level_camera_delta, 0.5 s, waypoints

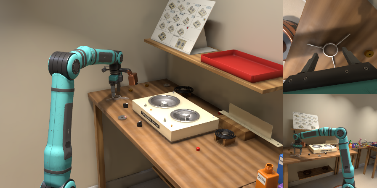R -161 784 1962, 0 100 0, 29 0 96, 78. Base. Camera 826, 0 38 93, 100 1 0

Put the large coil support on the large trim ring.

R502527501 B500500500
